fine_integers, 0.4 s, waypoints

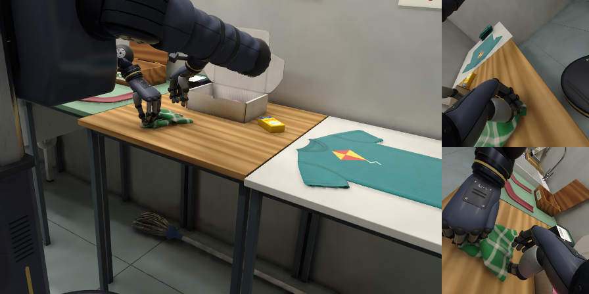R 566 61 72, -1 0 -100, 29 96 0, 33, tips 15 23 124, 21 71 125, 4 71 125, -12 72 122, -27 74 109. L 437 100 25, 0 0 -100, -2 100 0, 0, tips 15 -42 124, 23 -54 125, 5 -51 126, -12 -47 122, -27 -49 109. Base. Camera -452 -721 445, 79 47 -39, 53 -85 6
56587,6130,7246,-4673,-30992,11,3300,1512,2298,12389,2112,7102,12543,441,7093,12517,-1206,7220,12187,-2742,7432,10929,43729,10004,2452,357,-31408,16,0,1537,-4250,12419,2253,-5448,12473,536,-5099,12568,-1225,-4745,12174,-2714,-4936,10924,0,0,0

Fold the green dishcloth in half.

56770,7710,3125,-5118,-30962,17,3409,1519,2206,12403,2111,7135,12563,439,7084,12477,-1208,7212,12189,-2734,7426,10929,43731,9985,2432,358,-31406,21,0,1970,-7487,10673,1999,-3914,11800,479,-4182,12049,-1225,-4742,12176,-2706,-4936,10925,6,0,2
